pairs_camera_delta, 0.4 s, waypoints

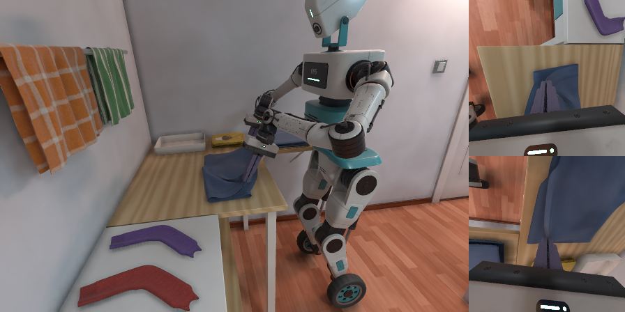R 75 -70 1343, -31 79 53, -94 -16 -32, 3. L 48 89 971, -37 89 29, -91 -28 -31, 3. Base. Camera 1322, -6 -92 -40

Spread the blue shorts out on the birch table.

R: position x=-1 y=-9 z=-4 rotation rx=+0.1 ry=+0.0 rz=+0.0 grip=-3 | L: position x=+0 y=-9 z=-4 rotation rx=+0.0 ry=+0.1 rz=-0.1 grip=-3 | base forward=+0 left=+0 turn_left=+0.0
